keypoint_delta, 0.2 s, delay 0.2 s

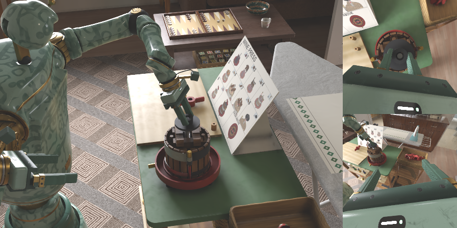R -263 721 779, 82 38 43, 54 -26 -80, 110. L 27 937 1241, 38 91 -15, -36 -1 -93, 37. Base. Camera 1172, -2 60 80, 100 3 0

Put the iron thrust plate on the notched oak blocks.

R500500500 L500524500504500509497500489
